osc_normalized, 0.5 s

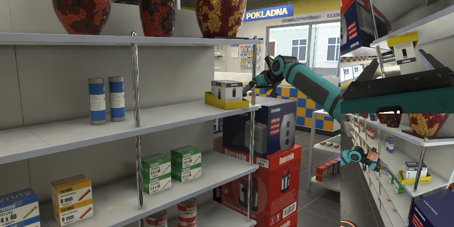R 276 -504 1341, 38 -77 -52, 90 44 0, 110. Camera 517 920 1510, 11 -97 -19, -99 -11 -2

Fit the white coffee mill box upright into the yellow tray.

[0.001, 0.000, 0.004, 0.001, -0.003, 0.004, -1.00]
